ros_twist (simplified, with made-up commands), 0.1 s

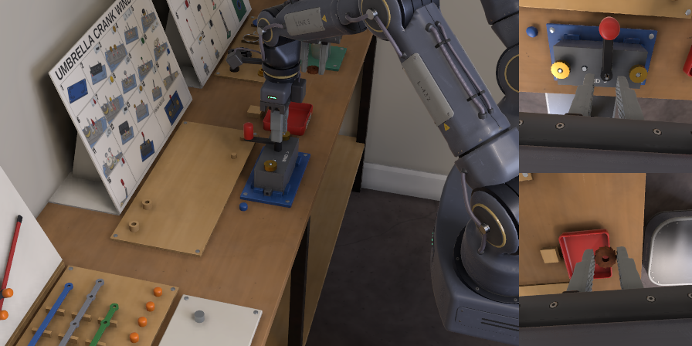R 494 -353 110, 0 0 -100, -100 -3 0, 26. L 499 -110 100, 0 0 -100, 1 -100 0, 26. Base. Camera 147 1218 1010, 23 -77 -59, -96 -29 1

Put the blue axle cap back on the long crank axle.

right_twist: {linear: {x: 0.000, y: 0.000, z: 0.000}, angular: {x: 0.00, y: 0.00, z: 0.00}}
right_gripper: {position: 0.017}
left_twist: {linear: {x: 0.022, y: 0.072, z: 0.058}, angular: {x: 0.03, y: -0.02, z: -0.95}}
left_gripper: {position: 0.029}
cmd_vel: {linear: {x: 0.000, y: 0.000}, angular: {z: 0.00}}
